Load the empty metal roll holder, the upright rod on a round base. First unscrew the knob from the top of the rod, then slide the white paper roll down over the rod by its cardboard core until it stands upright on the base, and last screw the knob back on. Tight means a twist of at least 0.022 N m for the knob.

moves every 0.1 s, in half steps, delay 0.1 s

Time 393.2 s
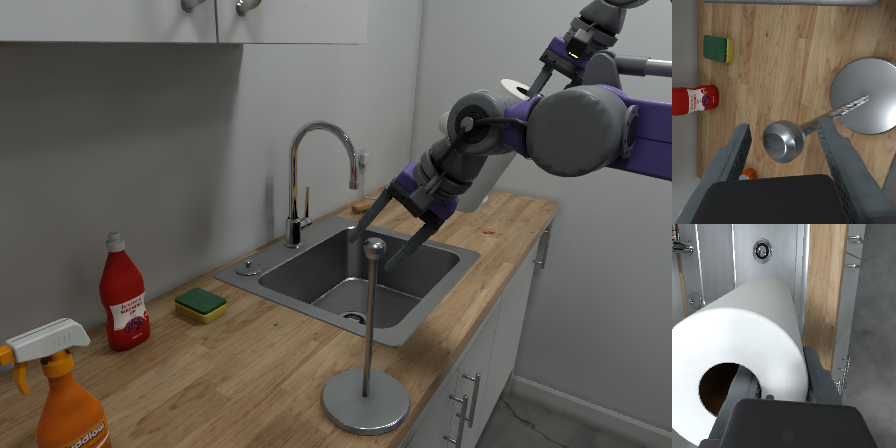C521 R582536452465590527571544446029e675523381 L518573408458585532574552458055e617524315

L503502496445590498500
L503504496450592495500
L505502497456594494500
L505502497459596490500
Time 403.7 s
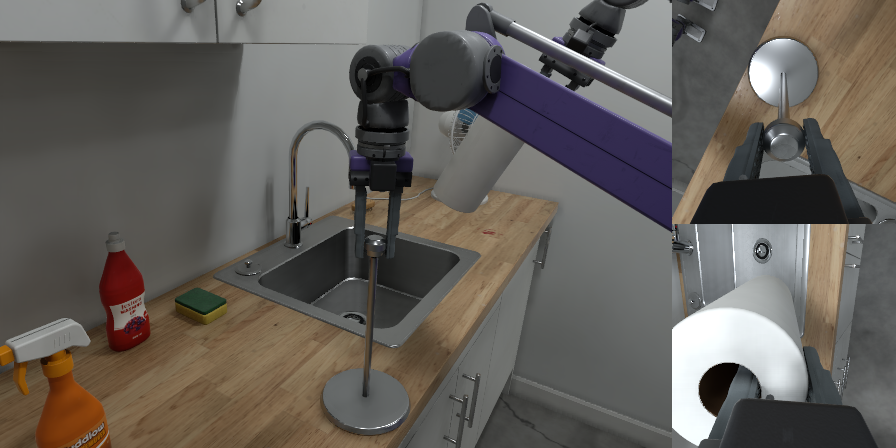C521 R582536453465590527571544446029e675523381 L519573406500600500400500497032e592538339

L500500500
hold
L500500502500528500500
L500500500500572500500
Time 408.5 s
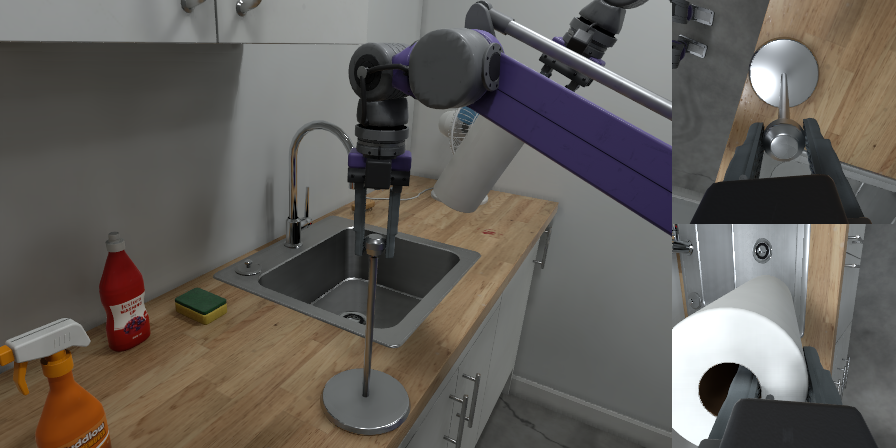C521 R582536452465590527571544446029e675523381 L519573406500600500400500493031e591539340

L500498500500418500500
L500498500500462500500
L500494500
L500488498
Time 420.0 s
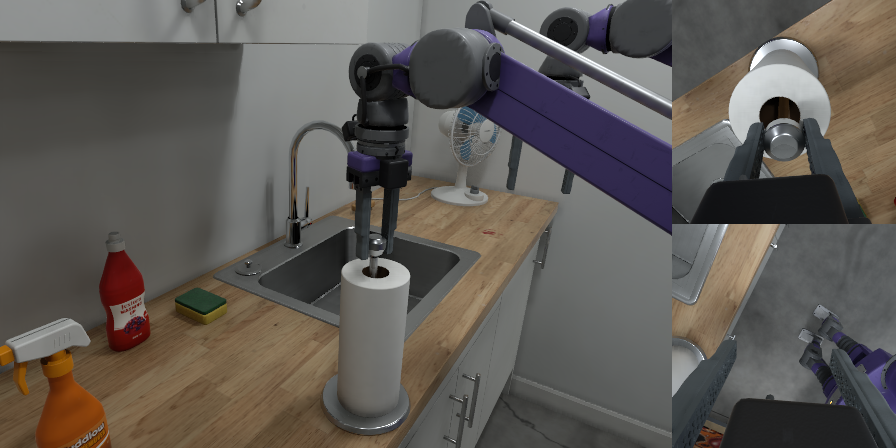C521 R591559446500600500599500484078e669523385 L519573406500600500413500451031e591538340

L500502500500610500500
L502502500500612500500
L502502500500612500500
L502502498500612500500
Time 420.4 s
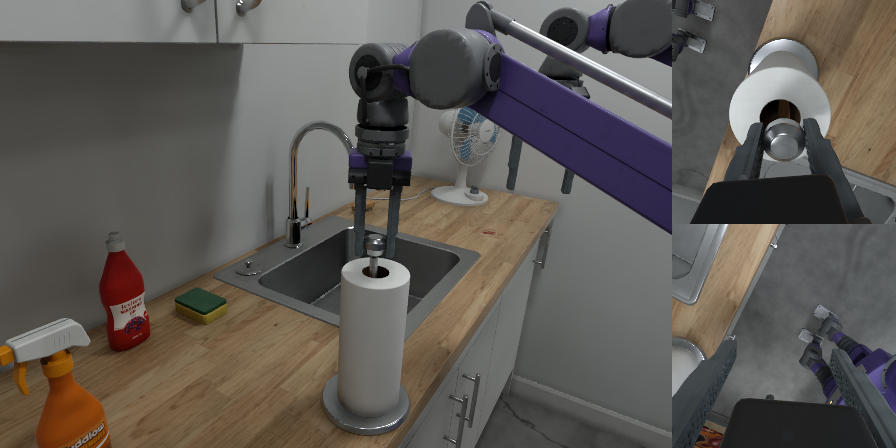C521 R591559446500600500599500484078e669523385 L519573406500600500404500529031e591538340

L502502498500612500500
L502502498500612500500
L500502498500612500500
L500502498500612500500
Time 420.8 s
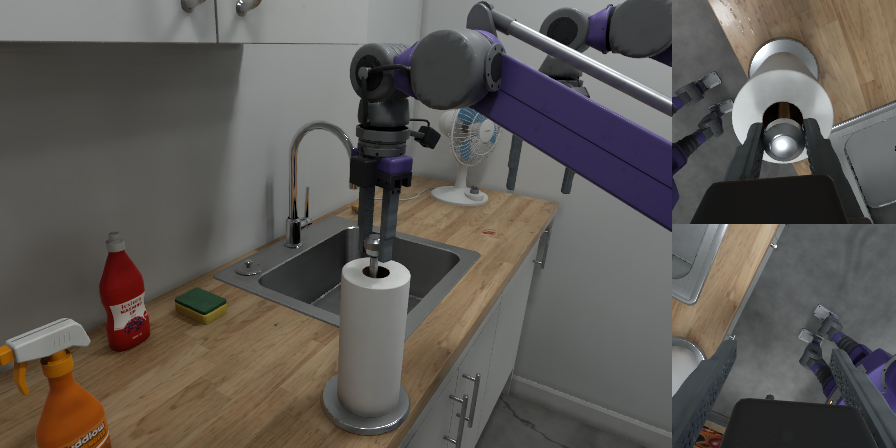C521 R591559446500600500599500484078e669523385 L519573406500600500456500590031e591538339

L500502498500612500500
L500502498500612500500
L500502498500612500500
L501502496500612500500
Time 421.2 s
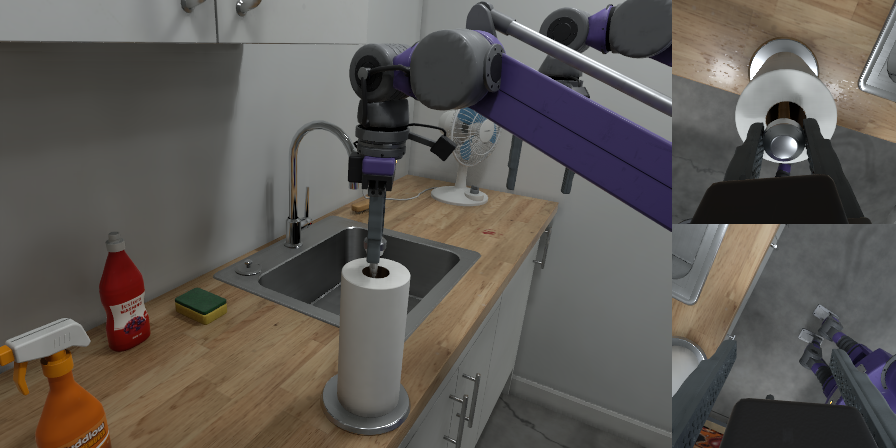C521 R591559446500600500599500484078e669523385 L519573406500600500537500593031e591538339

L501502496500612500500
L500502498498612500500
L498502498498612500500
L498502498500612500500
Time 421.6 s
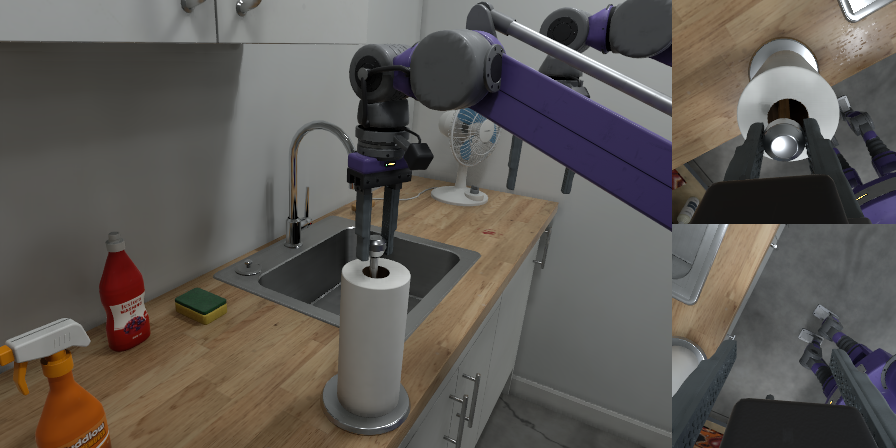C521 R591559446500600500599500484078e669523385 L519573406500600500593500536031e591538339

L499502496500612500500
L499502496500612500500
L498502498500612500500
L498502498500604500500
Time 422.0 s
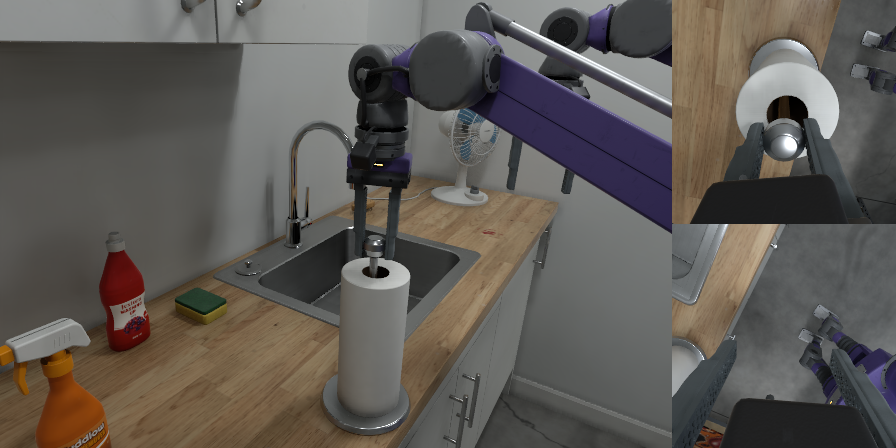C521 R591559446500600500599500484078e669523385 L519573406500600500590500456031e591538339

L498502498500566500500
hold
L498502498500504500500
hold
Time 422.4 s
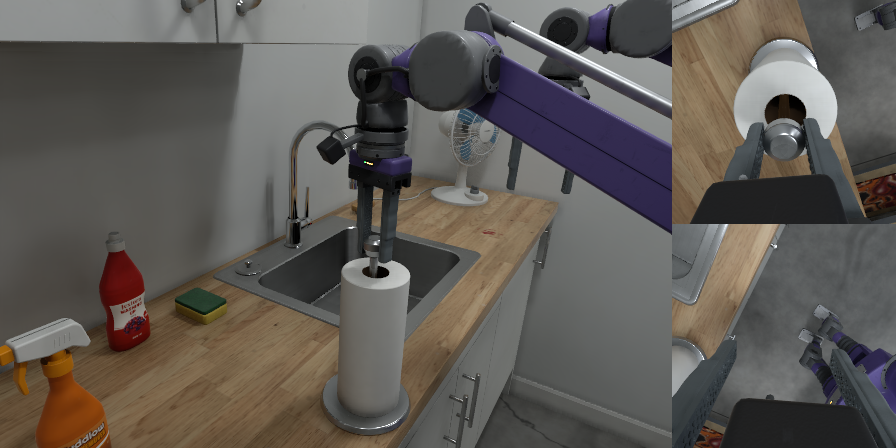C521 R591559446500600500599500484078e669523385 L519573406500600500565500424031e591538339

L500500500
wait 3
L500500500500500500512
hold
hold
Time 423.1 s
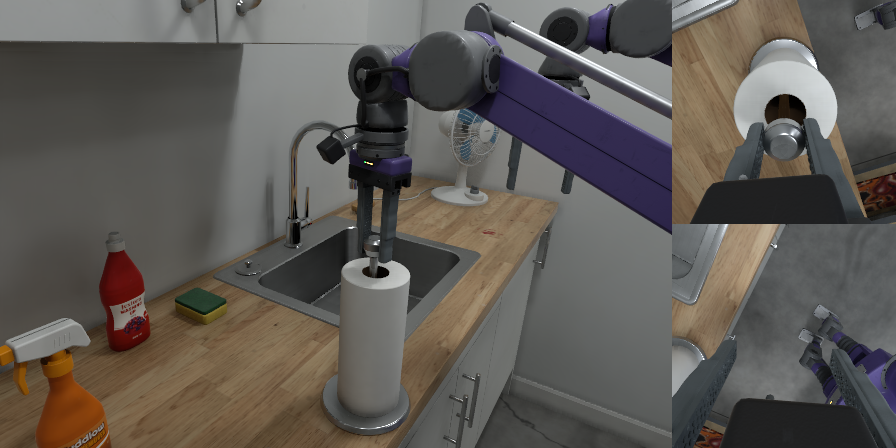C521 R591559446500600500599500484078e669523385 L519573406500600500565500424040e591538339

hold
L500500500500496500500
L500500498500464500500
L500500498500420500500
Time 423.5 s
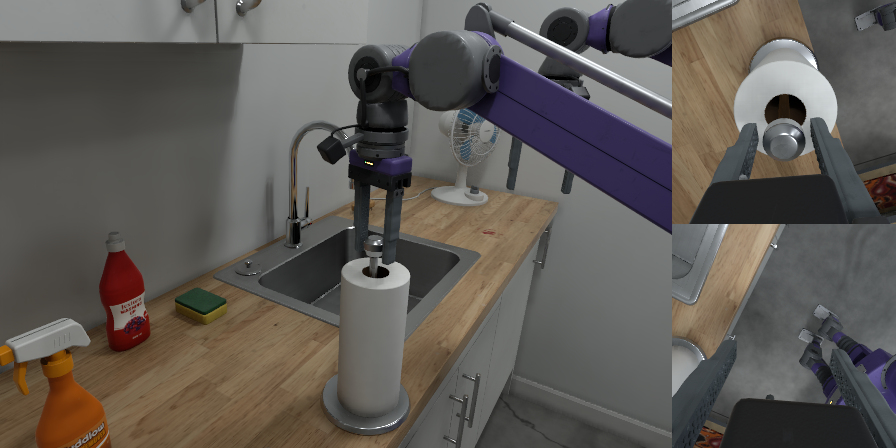C521 R591559446500600500599500484078e669523385 L519573406500600500573500432043e591538339

L500500498500394500500
L500500500500390500500
L500500500500390500500
L500500500500388500500
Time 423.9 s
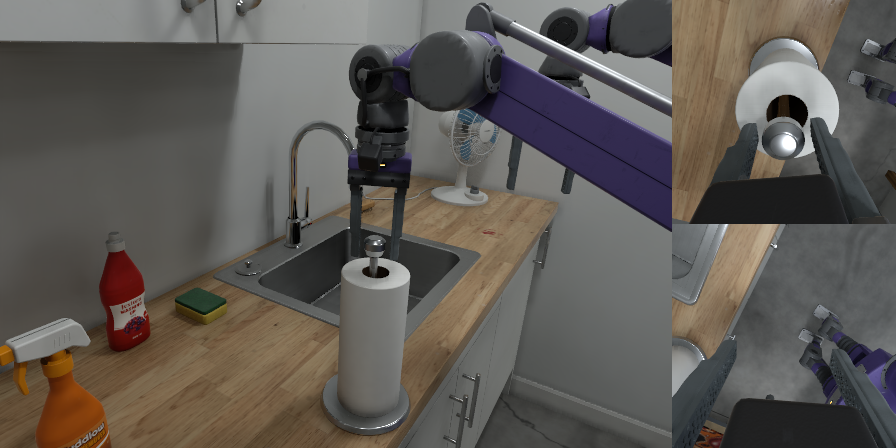C521 R591559446500600500599500484078e669523385 L519573406500600500600500505043e592538339

L500500500500388500500
L500500500500388500500
L500500500500388500500
L500500500500388498500
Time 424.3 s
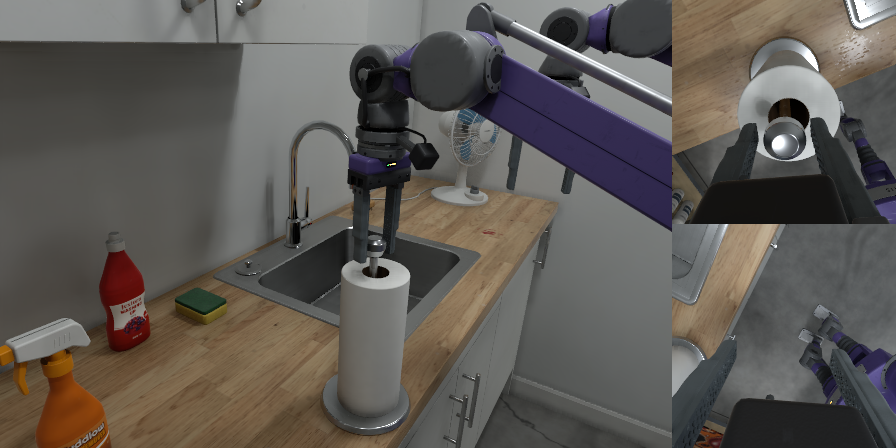C521 R591559446500600500599500484078e669523385 L519573406499600500563500577043e592538339

L500500500500390498500
L500500500500390500500
L500500500500388500500
L500500500500388500500
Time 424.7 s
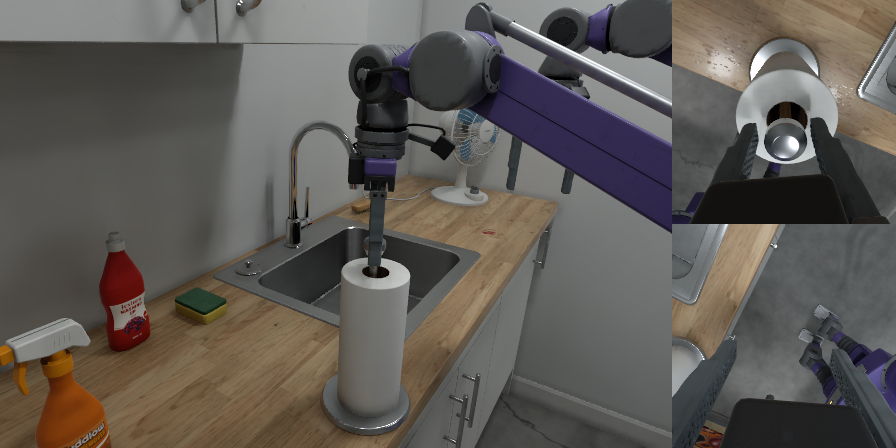C521 R591559446500600500599500484078e669523385 L519573406500600500486500599043e591538339

L500500500500388500500
L500500500500388500500
L500500500500388500500
L500500500500392500500
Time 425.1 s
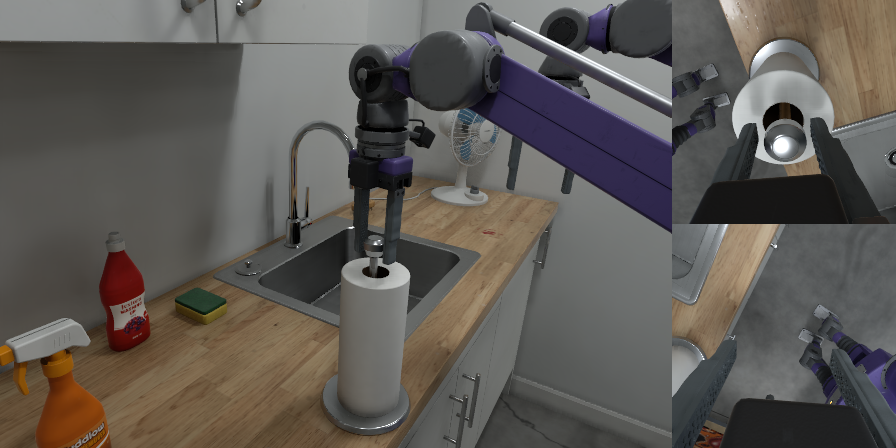C521 R591559446500600500599500484078e669523385 L519573406500600500417500556043e591538339

L500500500500426500500
L500500500500470500500
hold
L500500500500500500460
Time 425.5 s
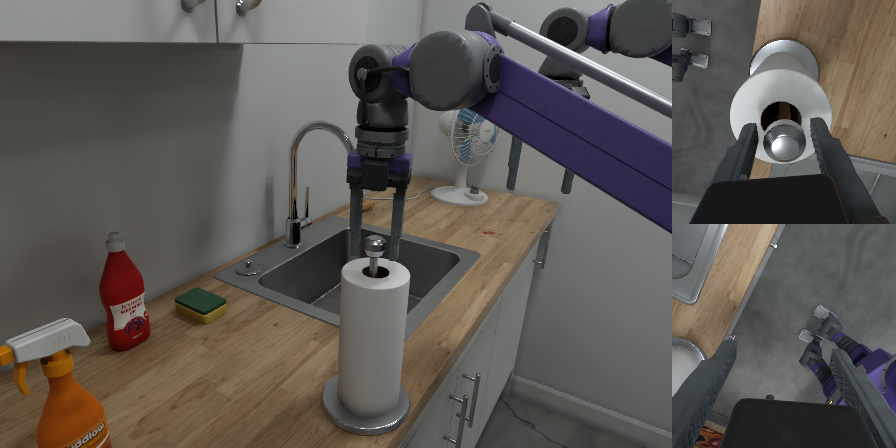C521 R591559446500600500599500484078e669523385 L519573406500600500403500526043e591538339

L500500500500500500460
L500500500500500500460
L500500500500500500460
hold
hold
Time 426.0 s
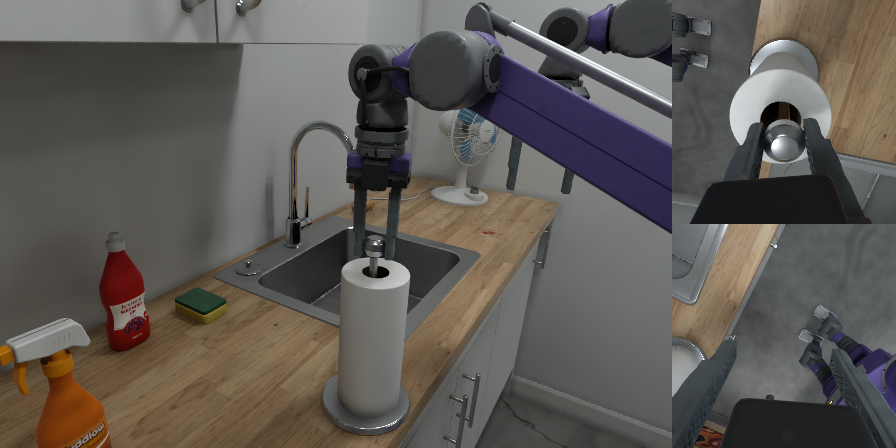C521 R591559446500600500599500484078e669523385 L519573406500600500403500526032e591538339

L500500500500504500500
L500500500500538500500
L500502500500582500500
L500502500500604500500
L502502500500610500500
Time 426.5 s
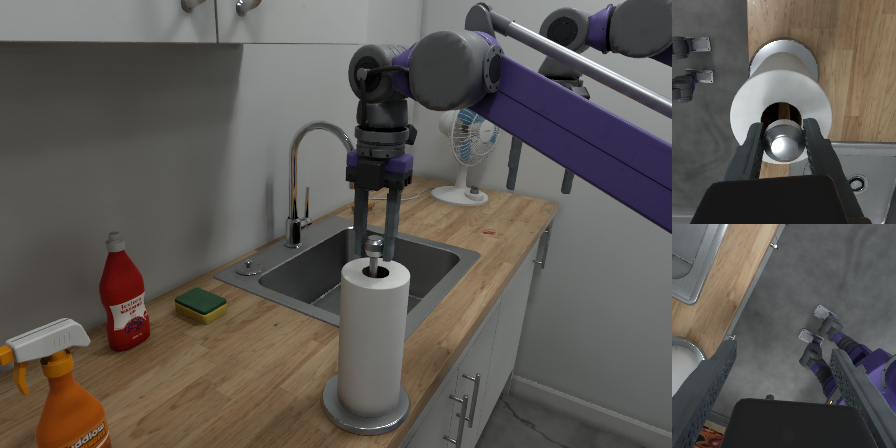C521 R591559446500600500599500484078e669523385 L519573406500600500421500561032e591538339

L502502500500612500500
L502502498500612500500
L502502498500610500500
L502502498500610500500
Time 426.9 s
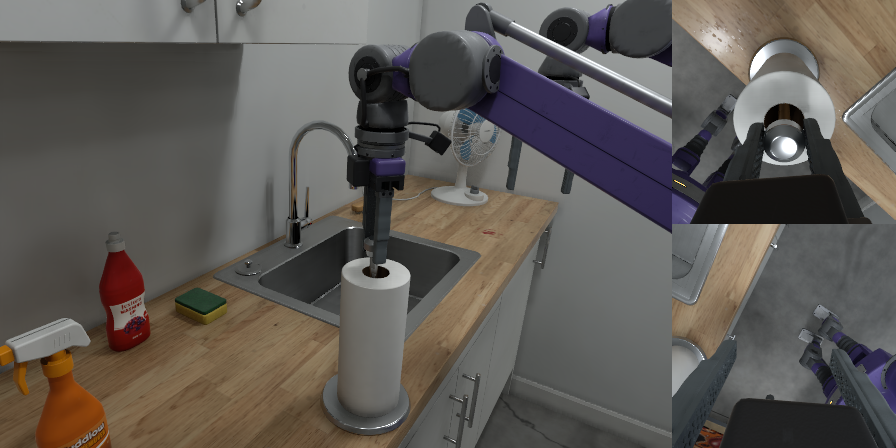C521 R591559446500600500599500484078e669523385 L519573406500600500492500600032e592538339

L500502498500612500500
L500502498498612500500
L500502498498610500500
L500502498500610500500
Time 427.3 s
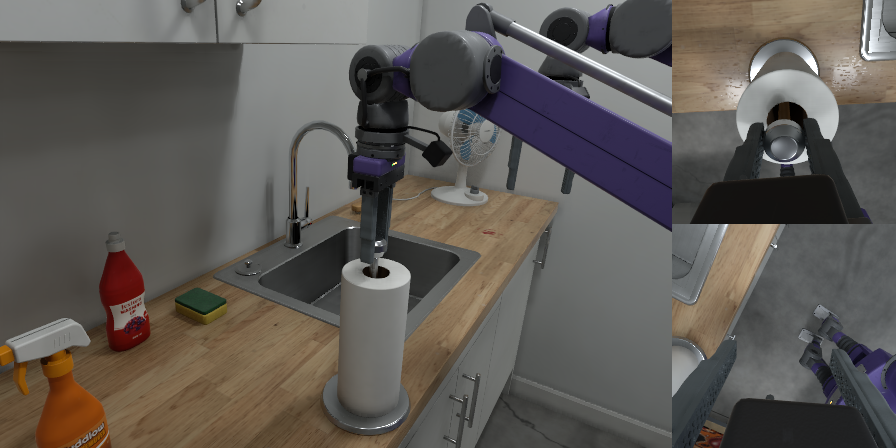C521 R591559446500600500599500484078e669523385 L519573406500600500568500574032e591538339

L500502498500612500500
L500502498498612500500
L500502498498612500500
L501502496500610500500
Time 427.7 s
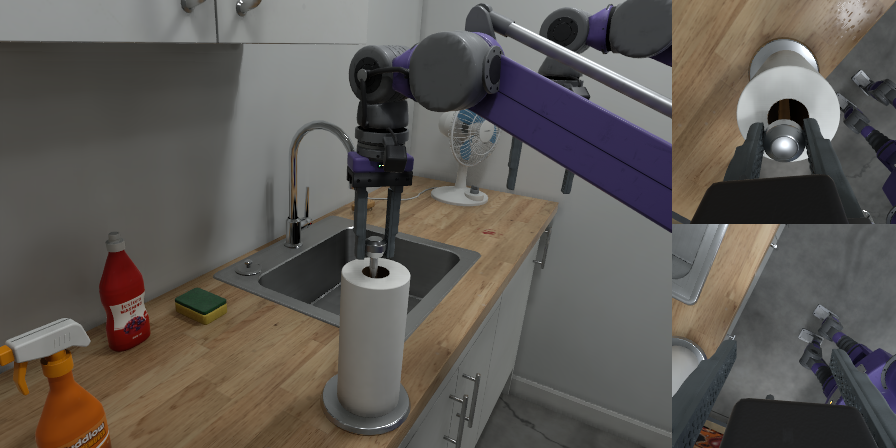C521 R591559446500600500599500484078e669523385 L519574406500600500600500500032e591538339

L501502496500610500500
L499502496500612500500
L498502498500612500500
L498502498500610500500
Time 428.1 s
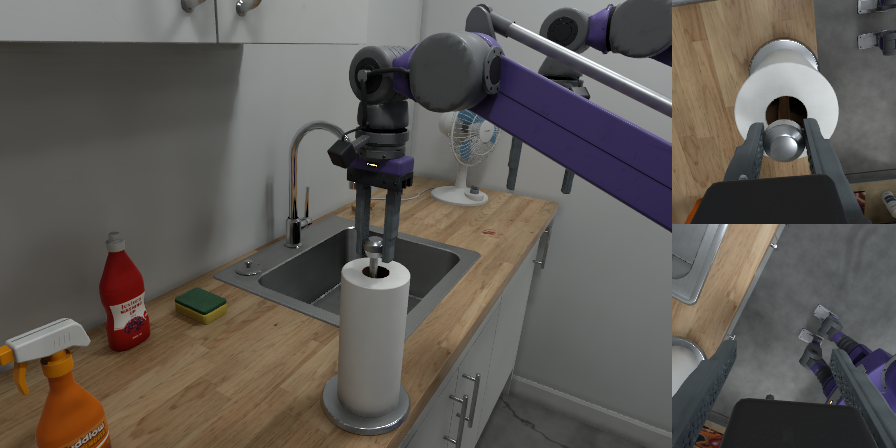C521 R591559446500600500599500484078e669523385 L519574406500600500567500426032e591538339

L498502498500610500500
L498502498500608500500
L498502498500574500500
L498500498500532500500
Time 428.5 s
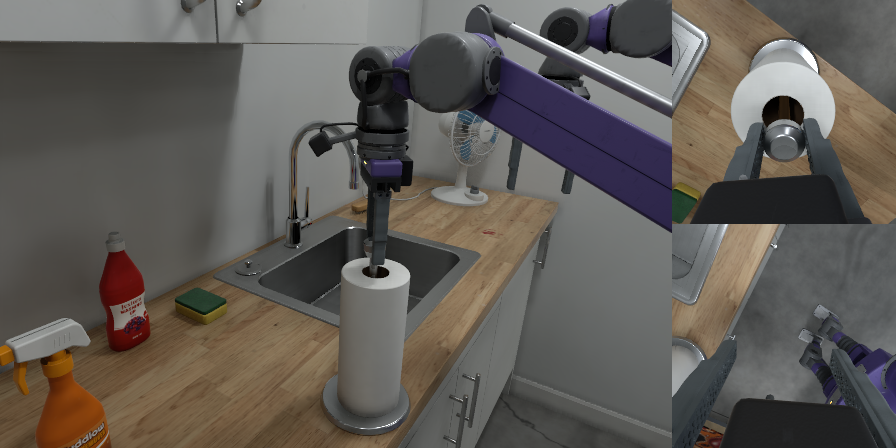C521 R591559446500600500599500484078e669523385 L519574406500600500496500400032e591538339

hold
hold
L498500498500498500512
hold
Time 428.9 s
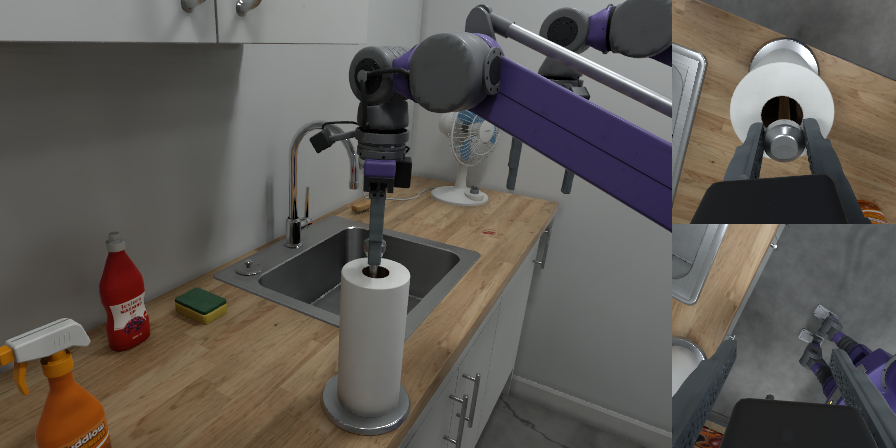C521 R591559446500600500599500484078e669523385 L519574406500600500488500401032e591538339

hold
hold
L500500500500496500500
L500500500500462500500
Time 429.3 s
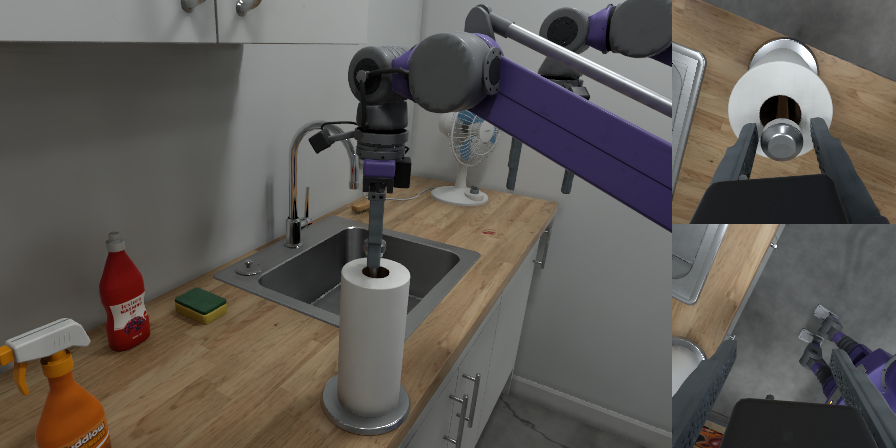C521 R591559446500600500599500484078e669523385 L519574406500600500489500401044e591538339

L500500500500420500500
L500502500500396500500
L500502500500390500500
L500500500500388500500
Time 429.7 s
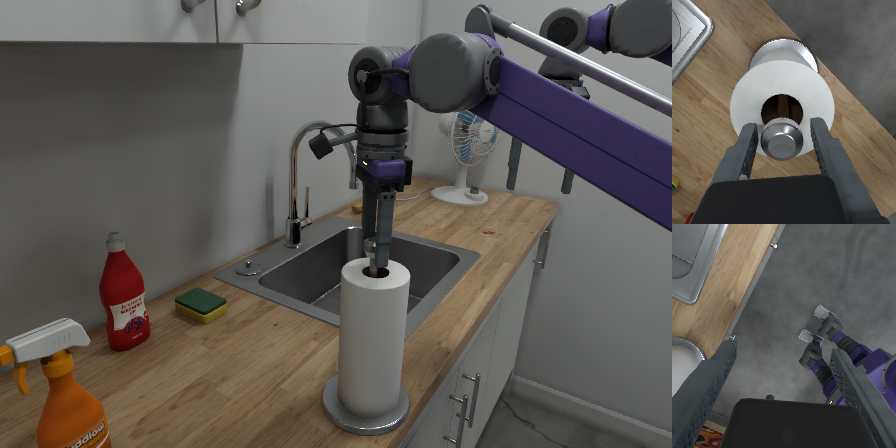C521 R591559446500600500599500484078e669523385 L519574406500600500547500412044e592538339

L500500500500388500500
L500500500500388500500
L500500500500388500500
L500500502500388500500
